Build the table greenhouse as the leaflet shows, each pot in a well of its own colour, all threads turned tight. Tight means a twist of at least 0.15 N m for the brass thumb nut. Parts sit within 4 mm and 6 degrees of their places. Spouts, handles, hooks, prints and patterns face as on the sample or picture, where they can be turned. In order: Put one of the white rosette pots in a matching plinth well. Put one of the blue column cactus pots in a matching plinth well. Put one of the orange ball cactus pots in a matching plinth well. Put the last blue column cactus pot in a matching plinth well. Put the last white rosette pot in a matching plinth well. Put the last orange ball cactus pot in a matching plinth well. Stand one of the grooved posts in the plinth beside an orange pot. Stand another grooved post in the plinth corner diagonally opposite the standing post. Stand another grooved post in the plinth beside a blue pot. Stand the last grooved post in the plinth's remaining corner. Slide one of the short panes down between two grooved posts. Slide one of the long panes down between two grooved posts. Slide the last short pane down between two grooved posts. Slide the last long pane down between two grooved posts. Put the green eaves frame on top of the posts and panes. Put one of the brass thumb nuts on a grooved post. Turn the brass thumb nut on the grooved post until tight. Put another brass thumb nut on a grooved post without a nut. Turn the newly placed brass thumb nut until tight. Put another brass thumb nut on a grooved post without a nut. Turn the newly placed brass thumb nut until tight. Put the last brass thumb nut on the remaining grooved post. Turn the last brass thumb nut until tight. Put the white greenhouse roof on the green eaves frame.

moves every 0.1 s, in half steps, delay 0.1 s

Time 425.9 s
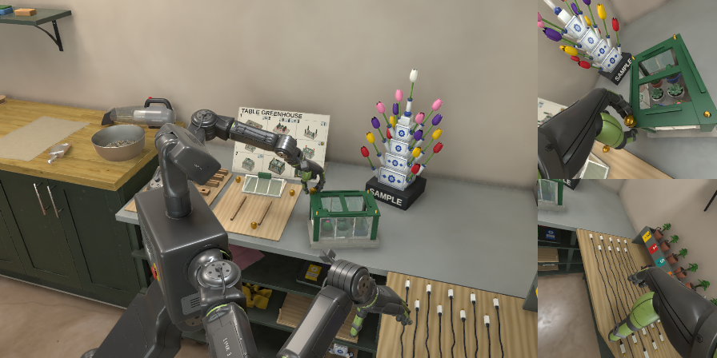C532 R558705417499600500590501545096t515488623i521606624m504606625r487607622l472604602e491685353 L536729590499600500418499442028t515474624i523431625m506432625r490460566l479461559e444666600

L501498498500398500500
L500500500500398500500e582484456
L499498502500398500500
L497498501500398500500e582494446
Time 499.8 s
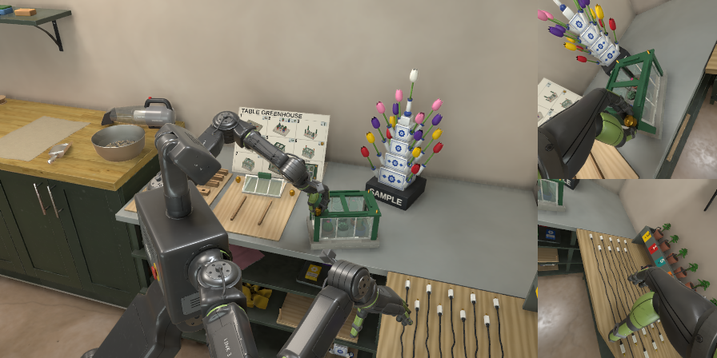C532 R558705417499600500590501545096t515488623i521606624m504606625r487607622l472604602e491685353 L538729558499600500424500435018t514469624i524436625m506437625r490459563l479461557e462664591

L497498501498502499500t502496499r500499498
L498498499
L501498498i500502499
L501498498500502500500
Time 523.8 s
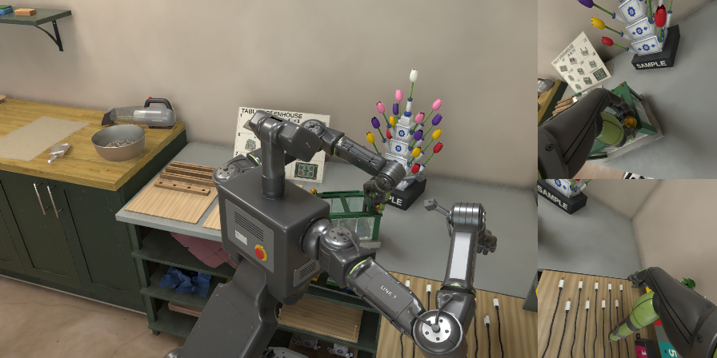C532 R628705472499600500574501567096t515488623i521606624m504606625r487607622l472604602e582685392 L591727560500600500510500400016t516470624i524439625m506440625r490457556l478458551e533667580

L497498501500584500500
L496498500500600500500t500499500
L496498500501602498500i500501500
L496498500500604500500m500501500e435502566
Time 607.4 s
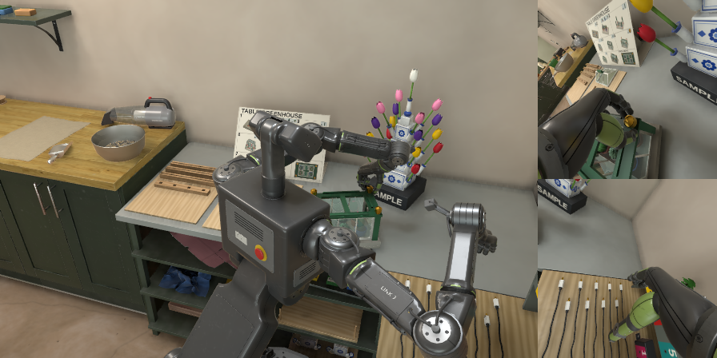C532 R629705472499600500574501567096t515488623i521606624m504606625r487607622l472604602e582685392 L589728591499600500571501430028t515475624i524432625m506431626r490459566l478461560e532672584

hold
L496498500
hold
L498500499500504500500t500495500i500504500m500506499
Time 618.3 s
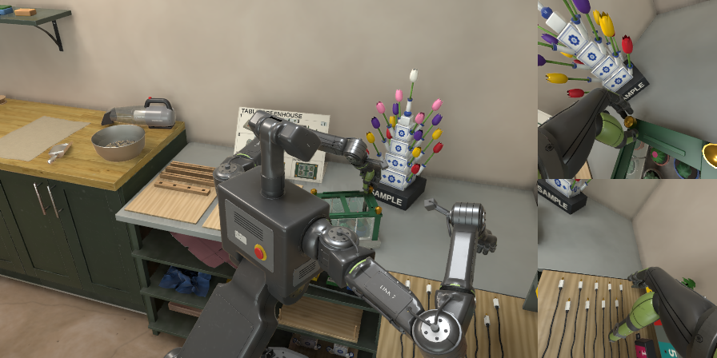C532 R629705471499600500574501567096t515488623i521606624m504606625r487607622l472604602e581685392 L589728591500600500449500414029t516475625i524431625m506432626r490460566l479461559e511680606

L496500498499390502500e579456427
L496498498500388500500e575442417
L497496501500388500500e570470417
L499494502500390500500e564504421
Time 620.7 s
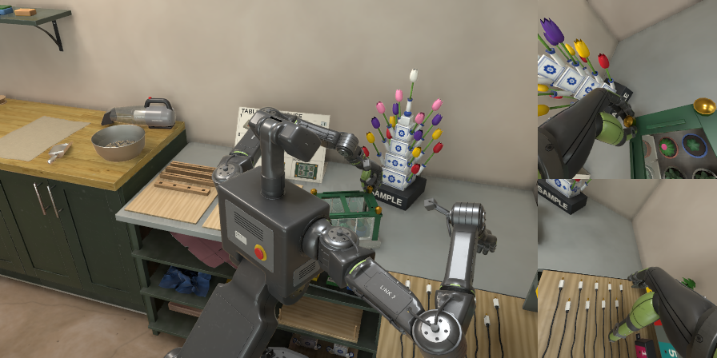C532 R628705472499600500574501567096t515488623i521606624m504606625r487607622l472604602e581685392 L589728591499600501402499479017t516469625i524437625m506437625r490459560l478460554e493672614

L499496502498576499500
L499496502500578500500
L499496502500582500500e525564498
Re502502501 L499496502500588500500e545582486
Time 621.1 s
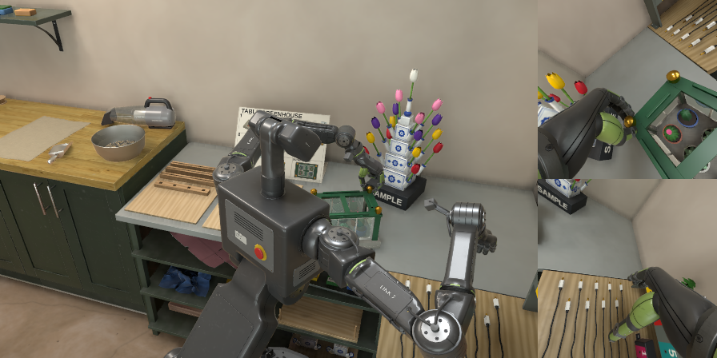C532 R629705472499600500574501567096t515488623i521606624m504606625r487607622l472604602e581685392 L589728591499600500404499528017t516469625i524437625m506437625r490459560l478460554e493678615

L497498503500594500500t498495498m500503499
L497498503500602500500
L498498499500604500500r500499500
L496498498500572500500t498495499i499503499
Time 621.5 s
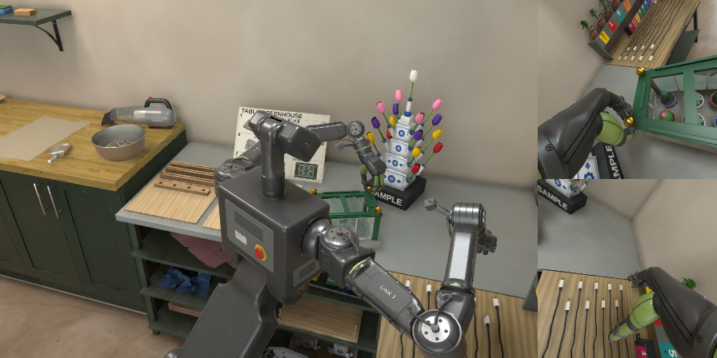C532 R629705472499600500574501567096t515488623i521606624m504606625r487607622l472604602e582685392 L589728591500600500452500588017t516469624i524437625m506437625r490459560l478460554e510690607

Lt498494499
Lt499495499
hold
hold
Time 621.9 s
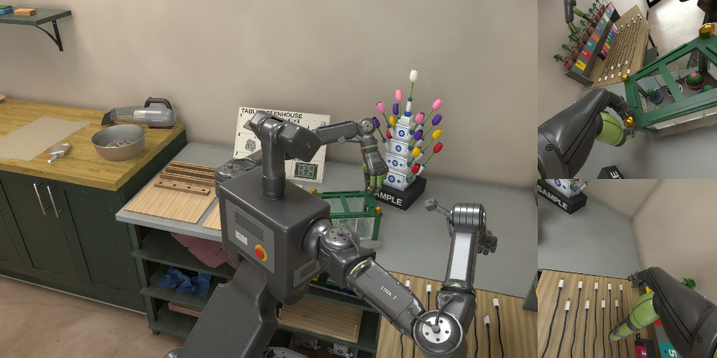C532 R629705472499600500574501567096t515488623i521606624m504606625r487607622l472604602e582685392 L589728591500600500472500596017t514469624i524437625m506437625r490458560l478460554e513690605

hold
L498498499500494500500t500497500i500501500m500502500
L497496501500482500500t500499500i500501500m500501500
L497498501500446500500t500502500i500498500m500498500
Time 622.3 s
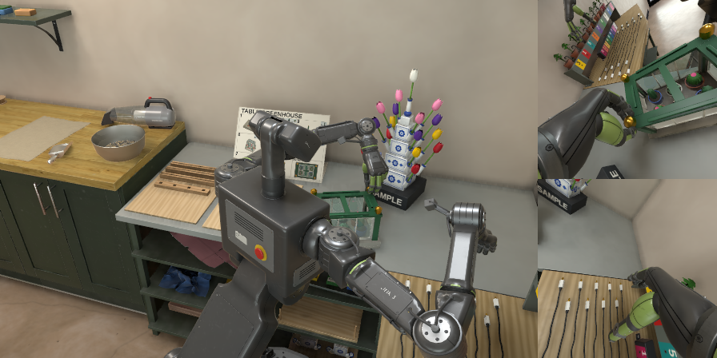C532 R629705472499600500574501567096t515488623i521606624m504606625r487607622l472604602e582685392 L589728591500600500469500595018t514470625i524437625m506437626r490458560l478460554e512690606

L497498501500412500500t500504500i500496500m500496500
L496498500500402500500t500504500i500495500m500495500e419494542
L496498498499404497500t500504500i500497500m500496500r500500501l500500501
L497496497499408497500r500501503l500501502
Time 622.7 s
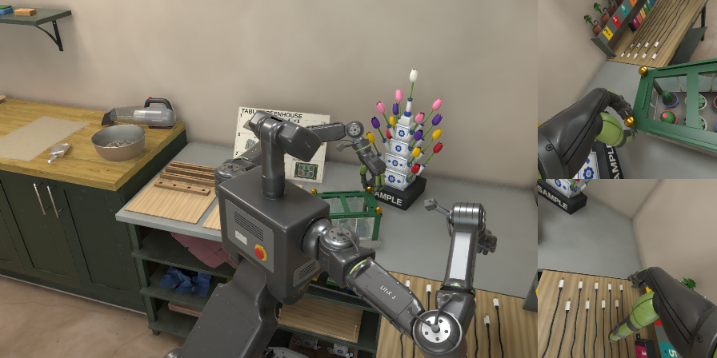C532 R628705472499600500574501567096t515488623i521606624m504606625r487607622l472604602e582685392 L589728592499600501426498567025t514473625i524433625m506434626r490458560l478460554e500690613

L499496497498412499500t501501500r500501504l501502503
L499498497498414499500r500502503l501501503
L498498499498412499500r500500502
L497498501498412499500r500500502l500500502
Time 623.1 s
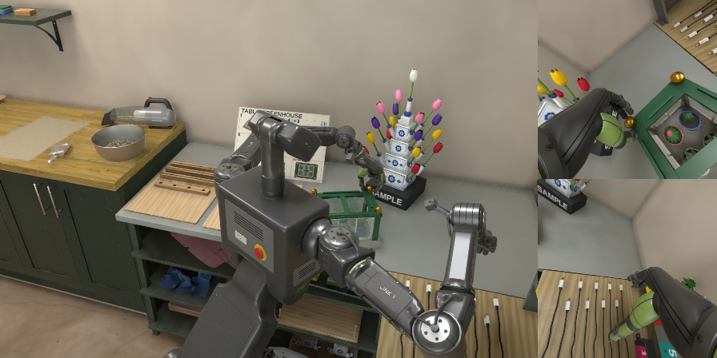C532 R629705471499600500574501567096t515488623i521606624m504606625r487607622l472604602e581685392 L589728591499600501400499499029t515475625i524432625m506431626r490460564l479461558e493683615

L497498501500406500500
L498498499500398500500
L498498499500392500500r500500501
L498498499500388500500
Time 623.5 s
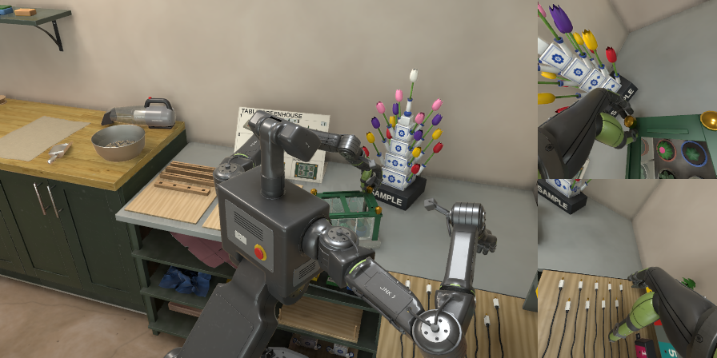C532 R628705472499600500574501567096t515488623i521606624m504606625r487607622l472604602e582685392 L589728591500600500425500433029t515475625i524432625m506431626r490460565l478461559e505680610

L499498502500388500500e585490443
L498500499499388502500e584466431
L496498498499390502500e577444422
L496496498500388500500e572444413
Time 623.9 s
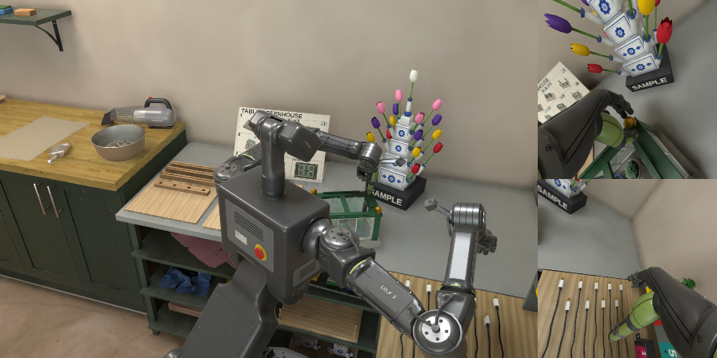C532 R629705472499600500574501567096t515488623i521606624m504606625r487607622l472604602e582685392 L589729591499600500499500400029t515475625i524432625m506431626r490460566l478461559e522673596

L497494501500390500500
L497496501500390500500e565510419
L498500499500414500500e550506428
L500496500501460498500
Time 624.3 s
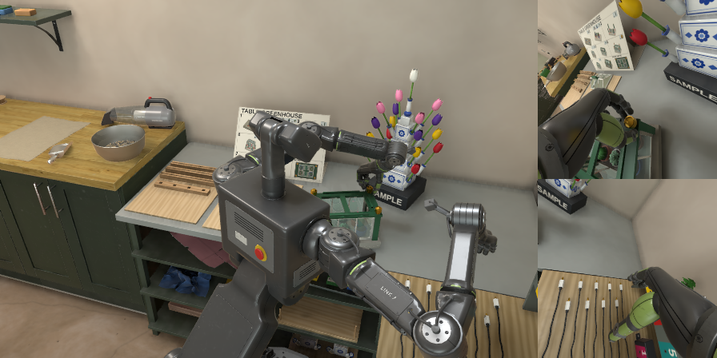C532 R629705472499600500574501567096t515488623i521606624m504606625r487607622l472604602e582685392 L589728591499600500571501430029t515475625i524432625m506431626r490460566l478461559e534672580

L497496501
L495498502500500500500
L496498500500500500500
hold
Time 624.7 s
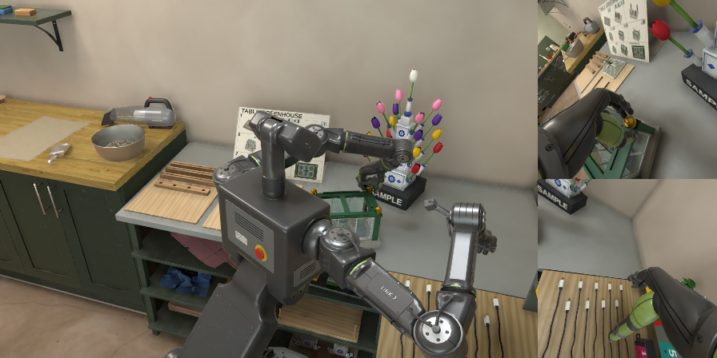C532 R628705472499600500574501567096t515488623i521606624m504606625r487607622l472604602e582685392 L590728591500600501578501437029t515475625i524432625m506431626r490460566l478461559e534672579

L498500499500504500500t500493500i500505500m500506500
L496500500500508500500
L496500500500534500500i500505500e485500526
L496498500500574500500t500496499i499502500m500502499r500500499
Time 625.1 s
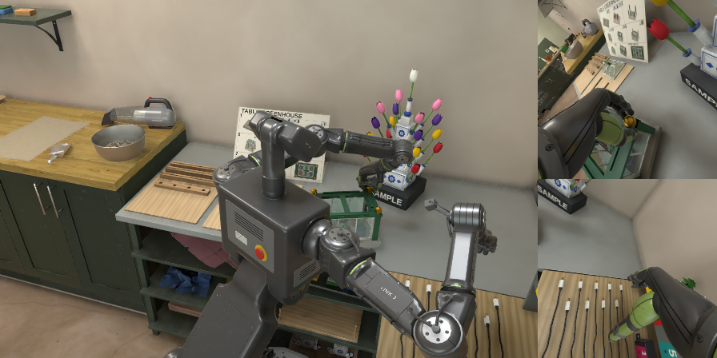C532 R629705471499600500574501567096t515488623i521606624m504606625r487607622l472604602e582685392 L590728591499600501574501433020t515470625i524436625m506436626r490460566l478461559e533671582

L496498500500600500500t500494498i499502499m500503498r500500497l501499498
L496498500500608500500t500495498
L496498498500610500500t500493498i500503499m500503499r500500497l501500497
L496496498500610500500r500500497l500500498
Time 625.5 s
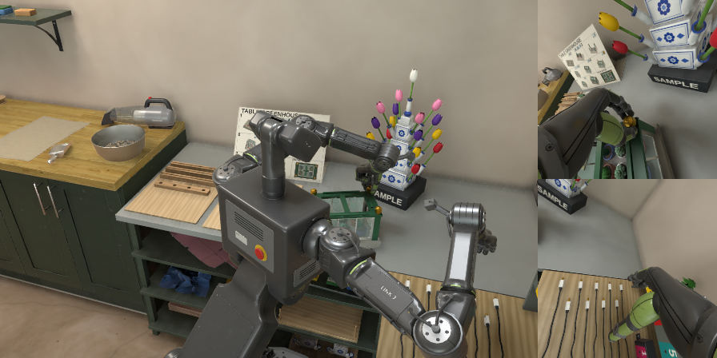C532 R628705472499600500574501567096t515488623i521606624m504606625r487607622l472604602e582685392 L589729591499600500509500400018t516470624i523437625m506437625r490460563l479460558e520666596

L496496498500608500500l500500498
L496498498500610500500m500504499r500499498l500499498
L496498498500608500500r500499498e422510551
L496496498500608500500
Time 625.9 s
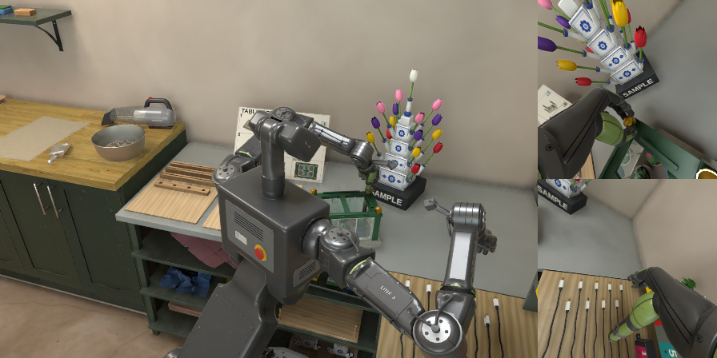C532 R629705472499600500574501567096t515488623i521606624m504606625r487607622l472604602e582685392 L589729591499600501434500425018t516469624i524437625m506437625r490459560l479460555e503667608

L498496499500600500500
L498496499498590499500
L497496501498582499500e471524516
L499496502500578500500
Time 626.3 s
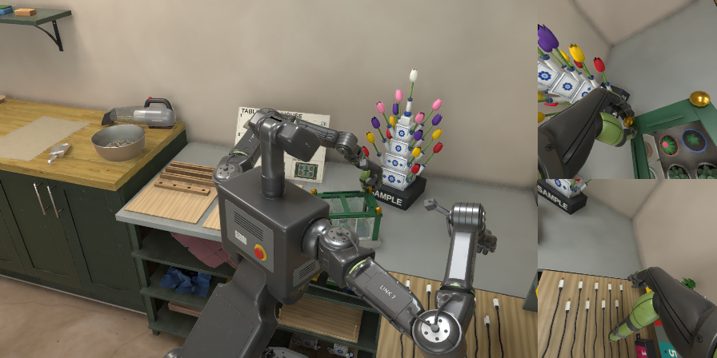C532 R629705472499600500574501567096t515488623i521606624m504606625r487607622l472604602e582685392 L589729590499600500401499487018t516469624i524437625m506437626r490459560l479460554e493673614

L499498502500578500500
L497496501501580498500e516560503
L497496503501586498500e533580494
L497498503500592500500t498493499r500499499l500500499e554576480
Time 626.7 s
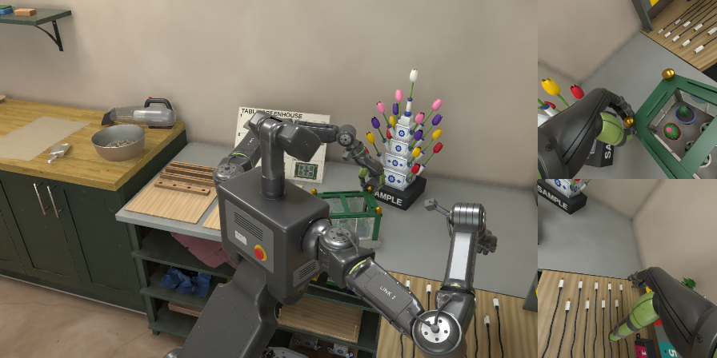C532 R629705471499600500574501567096t515488623i521606624m504606625r487607622l472604602e582685392 L589729591499600501407499537018t516469624i524437625m506437626r490459560l479460554e494680615

Re498496499 L497498501500600500500
L497498501500606500500
L496498498500584500500
L496498498500544500500t499495499i500502500m500503499r500500501l500500501
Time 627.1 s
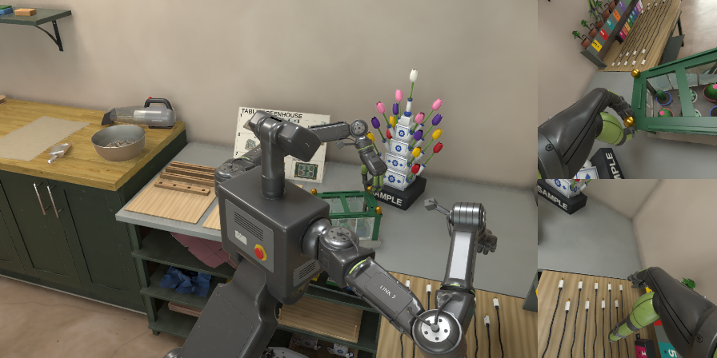C532 R629705472499600500574501567096t515488623i521606624m504606625r487607622l472604602e581685392 L589729591500600500462500592018t515469625i524437625m506437626r490458559l478460553e512690606

Lt499496499i500501500
Lm500502499r500501502l501500502
Lt500497499r500501502
Lr500501503l501501502
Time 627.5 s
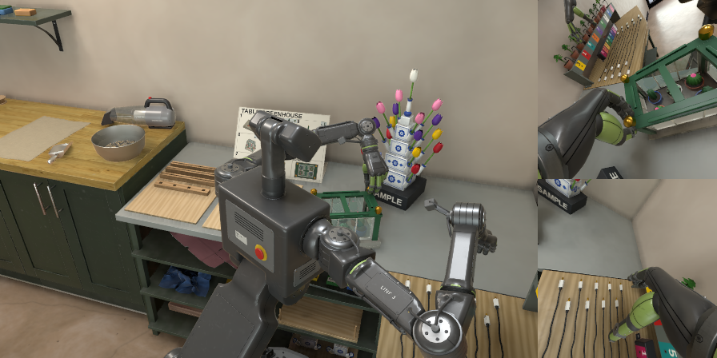C532 R628705472499600500574501567096t515488623i521606624m504606625r487607622l472604602e581685392 L589728591500600500472500596018t515469625i524437625m506436626r490459560l479460555e514690605

Lt500498499i500501500m500502499r500500502
L498498499501496498500t500499500m500501500r500500499l499500500
L500496500501486498500t500501500i500499500m500499500l500499499
L497498501502450501500t500502500i500497500m500497500
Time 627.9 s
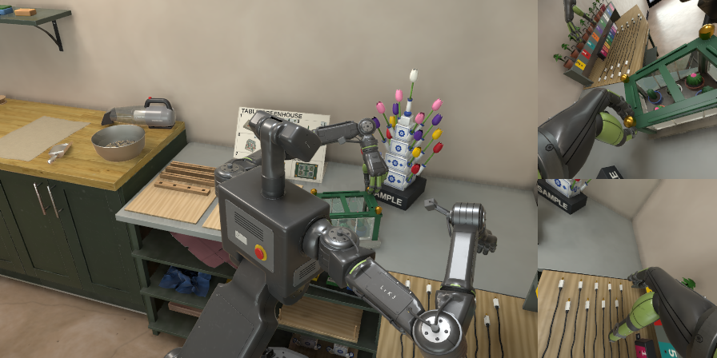C532 R629705472499600500574501567096t515488623i521606624m504606625r487607622l472604602e581685392 L589729591500600500470500595019t515471625i524437626m506436626r491459562l478460556e512690606

L497498501500412500500t500504500i500494500m500494500
L496498500498400499500t500505500m500496500r500500502l500500501
L496498498498404499500t500503500i500498500l500501502e432480532
L497496497501408498500r500501503l500501503
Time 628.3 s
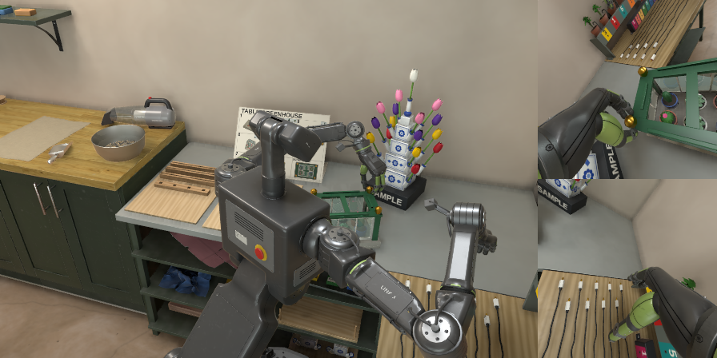C532 R628705472499600500574501567096t515488623i521606624m504606625r487607622l472604602e581685392 L589729591499600501421499561029t515475625i524431626m506431626r491459562l479460556e497689614

L497496497501412498500r499500502
L499498497498416499500r499500502l500500502
L498498499498414499500r500500502e505486498
L497498501498412499500
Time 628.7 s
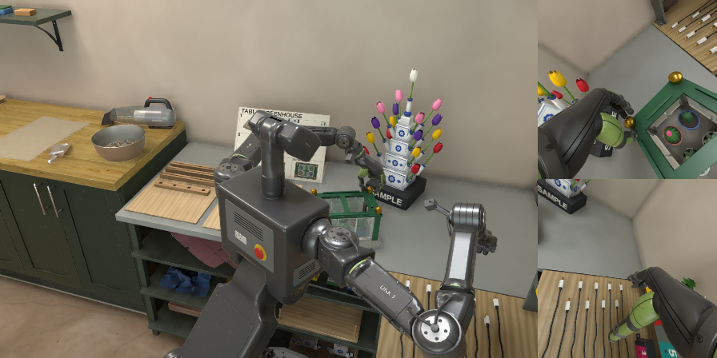C532 R629705471499600500574501567096t515488623i521606624m504606625r487607622l472604602e581685392 L589729590499600501400499501029t515475625i524431626m506431626r490460565l478461559e494683615

L497498501499406497500r500500501
L498498499500398500500e560478471
L498498499500392500500
L499498502500390500500
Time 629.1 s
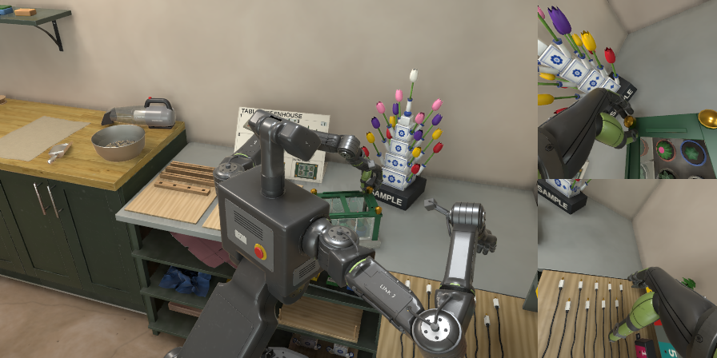C532 R628705472499600500574501567096t515488623i521606624m504606625r487607622l472604602e581685392 L589729590499600500418500443029t515475625i524431626m506431626r490460566l478461559e500681612

L499496502500388500500e588490442
L498500499499388502500e583470433
L496500498499388502500e579450423
L496496500500388500500e573448416
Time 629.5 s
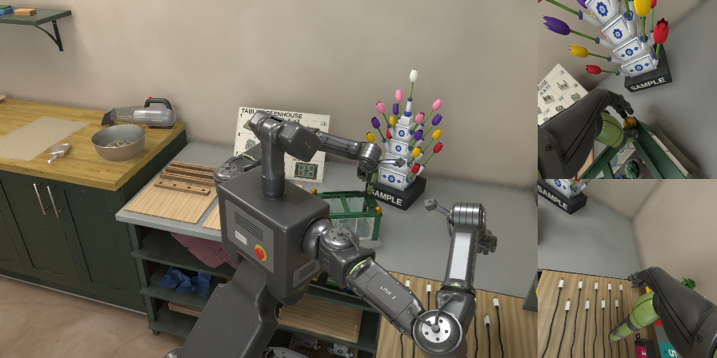C532 R629705472499600500574501567096t515488623i521606624m504606625r487607622l472604602e582685392 L590729591500600500496500400029t515475625i524431626m506431626r490460566l478461559e521674597

L497494501500388500500
L497496501500390500500e562506420
L498500499500412500500e549500425
L500496500501454498500
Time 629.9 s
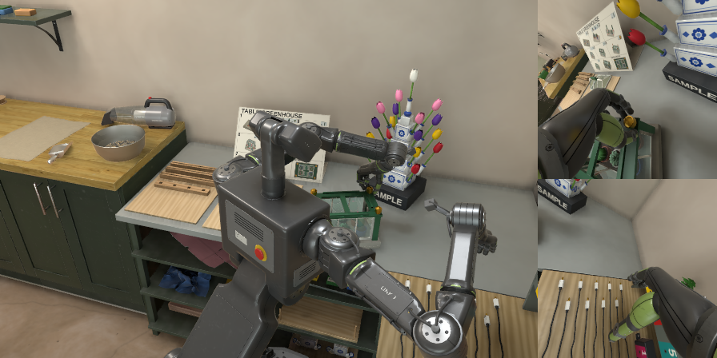C532 R629705471499600500574501567096t515488623i521606624m504606625r487607622l472604602e582685392 L589728591499600500563501423029t515475625i524431626m506431626r490460566l478461559e531673584

L497496501
hold
L495498502500500500500
hold
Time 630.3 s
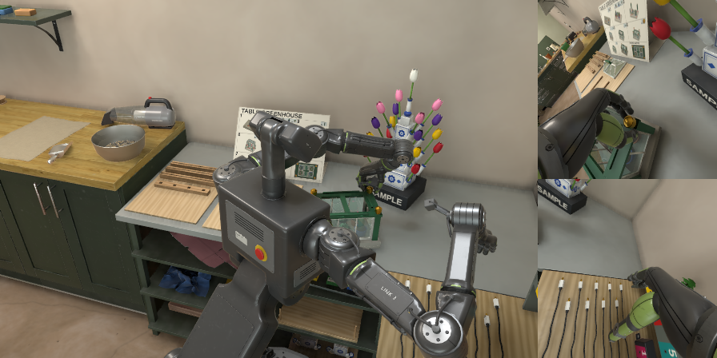C532 R628705472499600500574501567096t515488623i521606624m504606625r487607622l472604602e582685392 L590728591500600501578500437029t515475625i524432626m506431626r490460566l478461559e534672579

L498498499500504500500t500493500i499506500m500506500
L496500498500508500500
L494500499500530500500t500497499i500502499m500502499e485496524
L496498500500570500500t500493498i500503499m500503498r500500499l501500499
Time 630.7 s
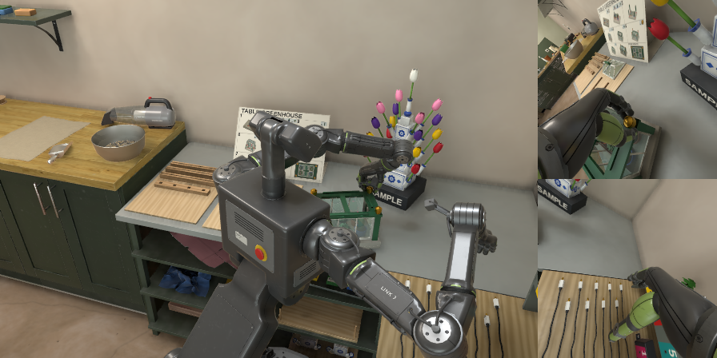C532 R629705472499600500574501567096t515488623i521606624m504606625r487607622l472604602e582685392 L590728591500600501575501434020t515471625i524436626m506436626r490460566l478461559e533672582

L496498500500600500500r500500497l501500497
L496498500500608500500
L496496500500610500500r500500497
L496496498500608500500r500500497l500500498
